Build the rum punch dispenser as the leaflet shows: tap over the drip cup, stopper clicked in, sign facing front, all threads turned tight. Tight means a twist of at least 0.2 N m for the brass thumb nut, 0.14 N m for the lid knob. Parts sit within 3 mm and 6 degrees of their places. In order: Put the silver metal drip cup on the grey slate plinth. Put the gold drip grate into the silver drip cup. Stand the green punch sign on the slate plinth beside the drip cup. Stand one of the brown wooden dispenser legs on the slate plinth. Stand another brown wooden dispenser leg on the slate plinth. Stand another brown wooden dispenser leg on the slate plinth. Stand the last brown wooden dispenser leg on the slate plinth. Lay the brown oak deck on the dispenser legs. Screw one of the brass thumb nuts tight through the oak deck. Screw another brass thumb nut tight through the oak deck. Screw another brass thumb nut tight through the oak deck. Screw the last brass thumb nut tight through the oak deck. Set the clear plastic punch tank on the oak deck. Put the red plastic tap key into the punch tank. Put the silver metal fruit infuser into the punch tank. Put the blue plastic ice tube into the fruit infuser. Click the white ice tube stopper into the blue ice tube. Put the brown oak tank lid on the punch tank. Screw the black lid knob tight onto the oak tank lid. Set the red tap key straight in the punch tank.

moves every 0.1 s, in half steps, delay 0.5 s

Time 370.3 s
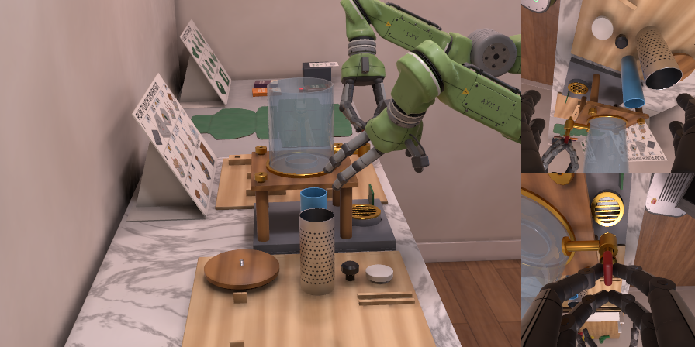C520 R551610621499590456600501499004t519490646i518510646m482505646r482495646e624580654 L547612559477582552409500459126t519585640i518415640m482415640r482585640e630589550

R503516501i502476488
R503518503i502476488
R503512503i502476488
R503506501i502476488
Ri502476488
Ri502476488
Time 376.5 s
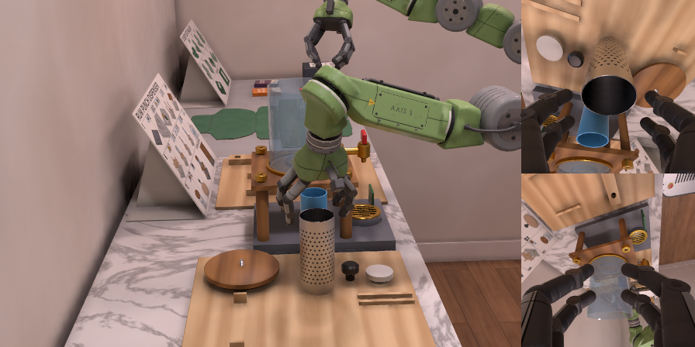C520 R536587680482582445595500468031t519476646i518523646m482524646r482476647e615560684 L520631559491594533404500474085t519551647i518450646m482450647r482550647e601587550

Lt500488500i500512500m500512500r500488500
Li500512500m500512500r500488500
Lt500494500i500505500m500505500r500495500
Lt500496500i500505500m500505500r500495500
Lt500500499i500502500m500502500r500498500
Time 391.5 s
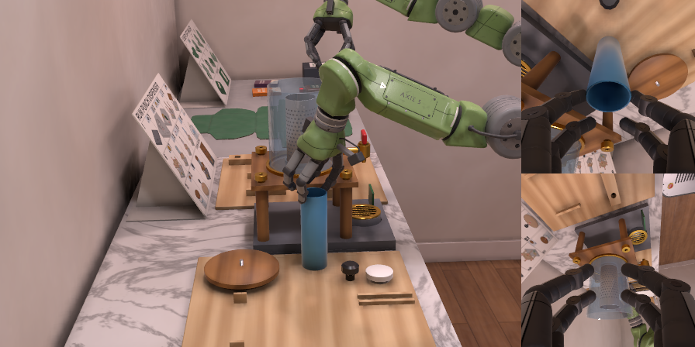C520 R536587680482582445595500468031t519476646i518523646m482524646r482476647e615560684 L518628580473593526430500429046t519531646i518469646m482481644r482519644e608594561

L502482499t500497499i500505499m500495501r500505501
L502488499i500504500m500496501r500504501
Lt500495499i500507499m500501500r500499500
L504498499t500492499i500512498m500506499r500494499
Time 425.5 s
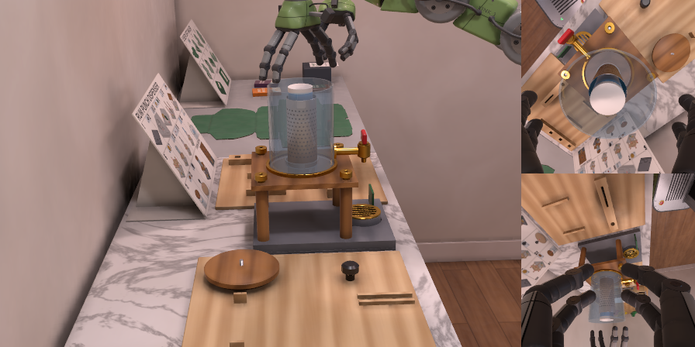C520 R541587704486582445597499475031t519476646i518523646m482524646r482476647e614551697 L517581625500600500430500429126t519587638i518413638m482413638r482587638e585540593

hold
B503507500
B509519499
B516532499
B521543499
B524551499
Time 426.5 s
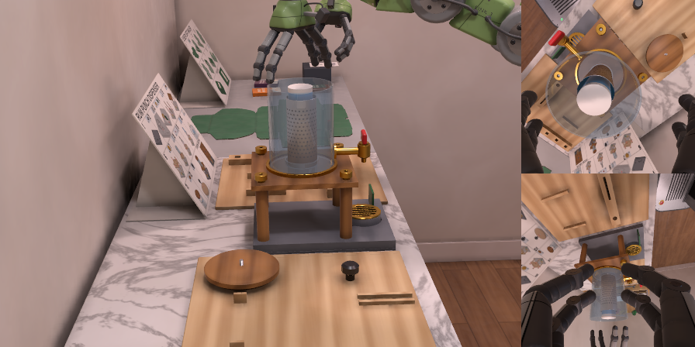C520 R533587692486582445597500474031t519476646i518523646m482524646r482476647e606551686 L508581612500600500429500429126t519587638i518413638m482413638r482587638e577540582

B515531498
B509518500
hold
hold
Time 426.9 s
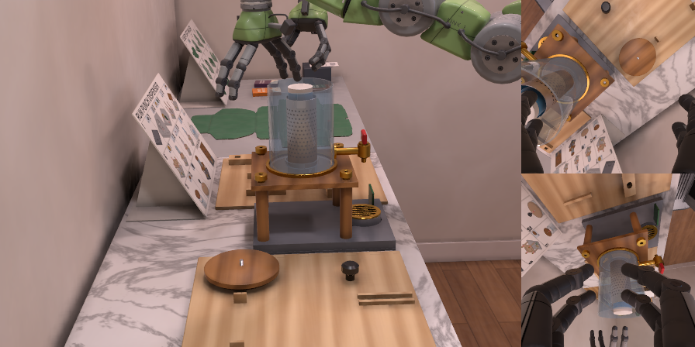C520 R518587672486583445597499474031t519476646i518523646m482524646r482476647e592551666 L493581592500600501429501429126t519587638i518413638m482413638r482587638e563540562

hold
hold
hold
hold
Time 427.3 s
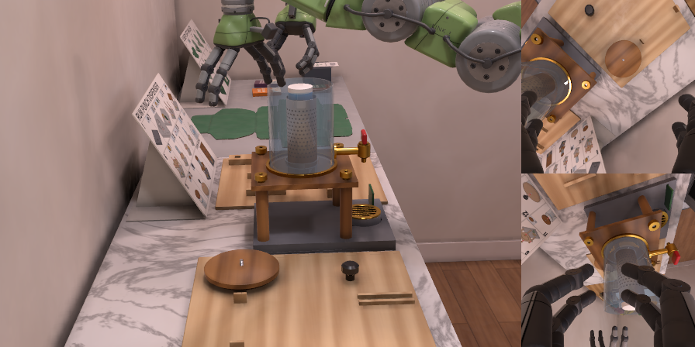C520 R514587664486582445597499474031t519476646i518523646m482524646r482476647e587551658 L488581585500600501429501430126t519587638i518413638m482413638r482587638e557540554

hold
hold
hold
hold
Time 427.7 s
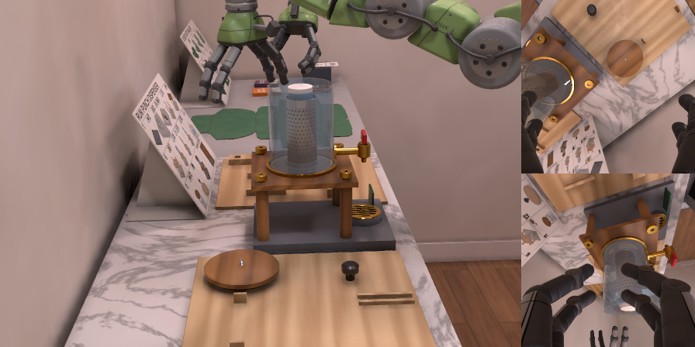C520 R515587667485582445596500474031t519476646i518523646m482524646r482476647e587551658 L490580588500600500429500430126t519587638i518413638m482413638r482587638e557540555

L507506495501498502500
R503498497 L504518488501496502500
L499534477503490503500
L498548467504486505500
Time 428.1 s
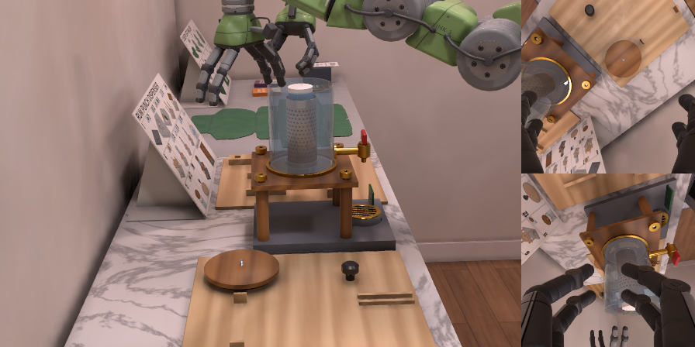C520 R514587665486582445597499474031t519476646i518523646m482524646r482476647e587551658 L489581586500600500429500430126t519587638i518413638m482413638r482587638e557540554

L498568462504484505500
L497584465504484505500
L498598468503486503500
L500606472503488503500
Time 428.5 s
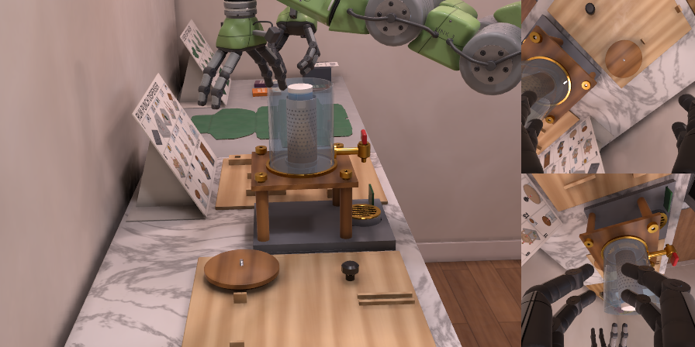C520 R514587666485582445596499474031t519476646i518523646m482524646r482476647e587551658 L488586584498600502433500426126t519587638i518413638m482413638r482587638e557544553

L498608473501490504500
L496608474501492504500
L497604475501492504500
L500600478501492504500
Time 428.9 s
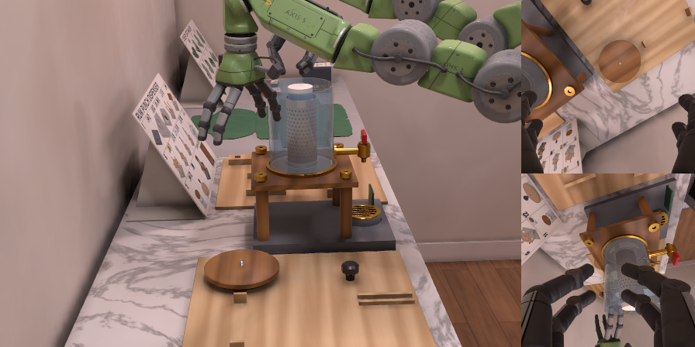C520 R514587665486582445597499474031t519476646i518523646m482524646r482476647e587551658 L487602578495600504440500420126t519587638i518413638m482413638r482587638e560562548

L501586480501494504500
L500572485501496504500
L499558487501496504500
L501544491
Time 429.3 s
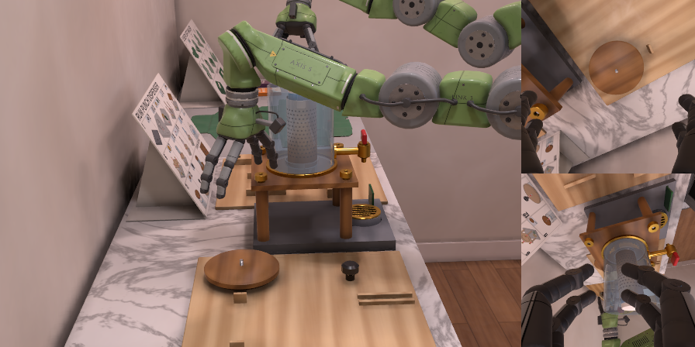C520 R514587666485582445596499474031t519476646i518523646m482524646r482476647e587551658 L486626573493600504446500416126t519587638i518413638m482413638r482587638e562578544

L502528493
L502518495
hold
hold
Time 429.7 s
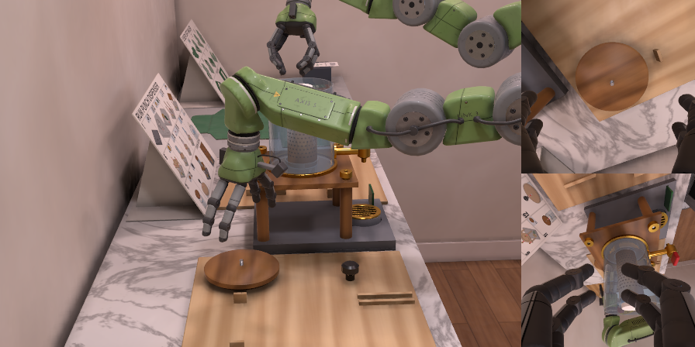C520 R514587665485582445597500474031t519476646i518523646m482524646r482476647e587551658 L485642570491600505449500414126t519587638i518413638m482413638r482587638e564586542

hold
hold
Le497506499
hold
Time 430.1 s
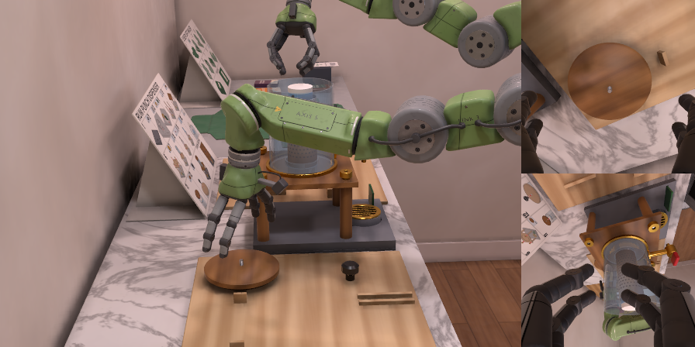C520 R514587666485582445597499474031t519476646i518523646m482524646r482476647e587551658 L485647569491599505450500414126t519587638i518413638m482413638r482587638e565588542

hold
L503504497
L503514497502498499500
L502530495
L502540493
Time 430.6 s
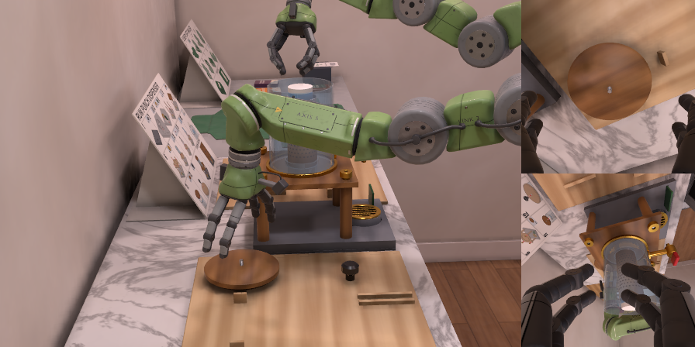C520 R514587666485582445597499474031t519476646i518523646m482524646r482476647e587551658 L485647569491599505450499414126t519587638i518413638m482413638r482587638e565589542

L502548495501500502500
L502550495
L503544497
L503532497
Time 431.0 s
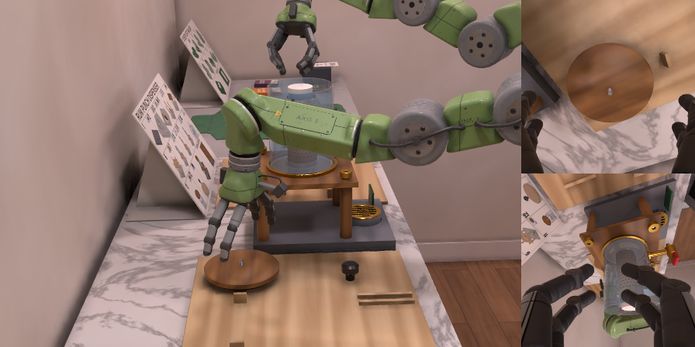C520 R514587666485582445597500474031t519476646i518523646m482524646r482476647e587551658 L485651569491599505450500413126t519587638i518413638m482413638r482587638e565590541

L503522497
L503512497
L504504499
hold
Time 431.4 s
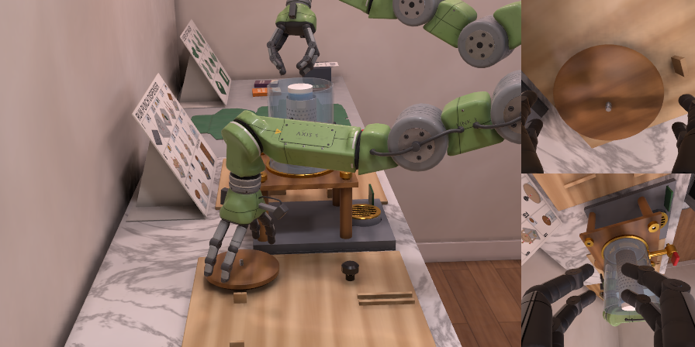C520 R514587666485582445596500474031t519476646i518523646m482524646r482476647e587551658 L485661569491599506450500413126t519587638i518413638m482413638r482587638e564592541

hold
hold
hold
hold
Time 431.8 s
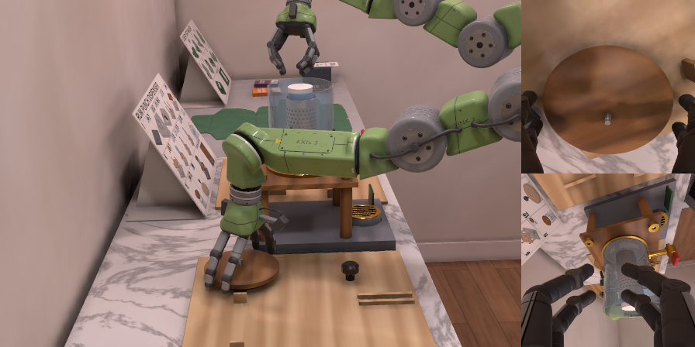C520 R514587666485582445597499474031t519476646i518523646m482524646r482476647e587551658 L485665569490599506450500413126t519587638i518413638m482413638r482587638e564592541

L501496497
hold
L501498497
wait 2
Lt500498502i500502502m500503502r500498502
Lt500496503i500504503m500505503r500496503
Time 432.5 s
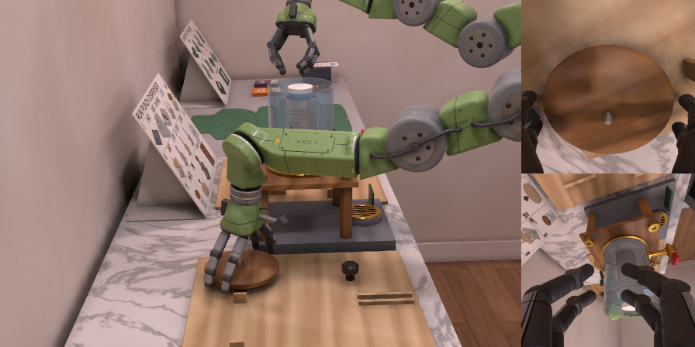C520 R514587666485582445597499474031t519476646i518523646m482524646r482476647e587551658 L484665569490599506450500413126t519587638i518413638m482413638r482587638e564592541

Lt500496503i500505503m500505503r500495503
Lt500495503i500506504m500504503r500494504
Li500505503m500503502r500495503
Lt500497502i500504503m500503503r500495503
Lt500498502i500505503m500504503r500495503
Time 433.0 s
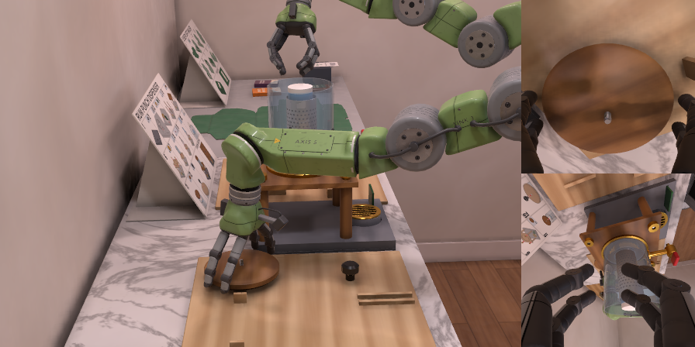C520 R514587666485582445597499474031t519476646i518523646m482524646r482476647e587551658 L484665569490599506450500413126t519584640i518415640m482416640r482585640e564592541

Lt500497502i500505503m500505503r500495503
Lt500496502i500501500m500508503r500500499
Lt500500499m500508502r500500499
Lt500495502i500512505m500510504r500488505
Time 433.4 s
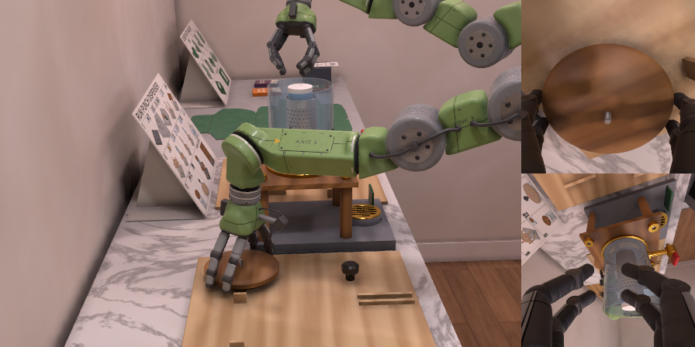C520 R514587666485582445597499474031t519476646i518523646m482524646r482476647e587551658 L484665569490599506450500413126t519580643i518419643m482419643r482580643e564592541

Lt500483506i500531509m500527508r500469509
Lt500470507i500547508m500545507r500450508
Lt500467507i500551507m500550506r500446507
hold
L503494497
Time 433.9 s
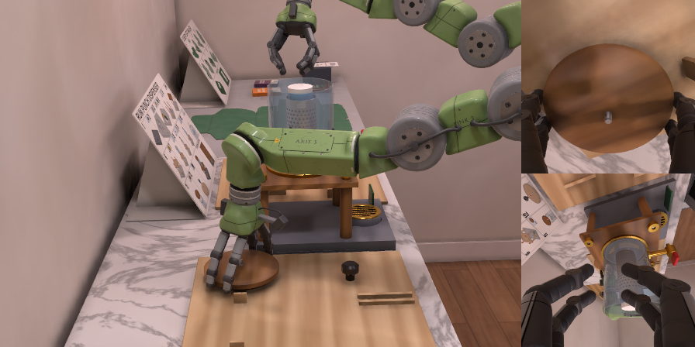C520 R514587666485582445597499474031t519476646i518523646m482524646r482476647e587551658 L484665569490599506450500413126t519580643i518420643m482424645r482580643e564592541

L503488497i500551506r500447506
L503476497
L504466499
L506462498
L504462499
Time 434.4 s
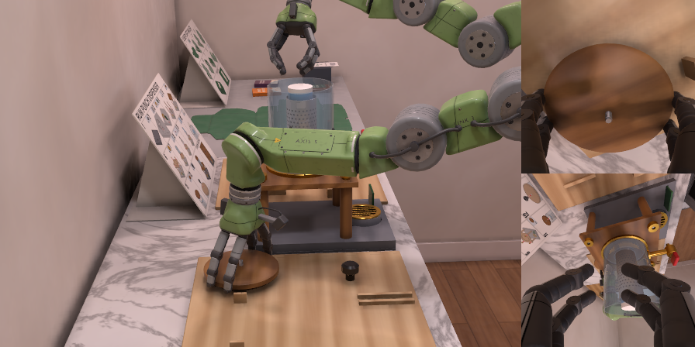C520 R514587666485582445597499474031t519476646i518523646m482524646r482476647e587551658 L484664569490599506450500413126t519577645i518423645m482425646r482577645e564592541

L503470497
L503480497
hold
hold
